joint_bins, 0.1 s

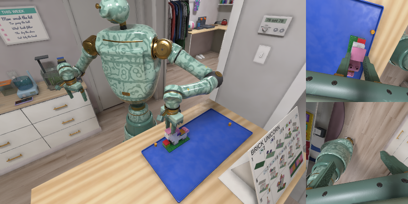R joints -8 48 5 145 161 165 145, 242 -336 148, -3 0 -100, 0 -100 0, 110. L joints 19 66 -22 125 109 -120 45, 341 340 152, 0 -1 -100, -60 -80 1, 31. Torso joints 374. Base. Camera 826 426 686, -76 -27 -60, -32 95 -3

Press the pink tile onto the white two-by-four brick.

128 128 128 128 128 128 128 255 127 128 128 127 126 129 126 1 128 128 128 128
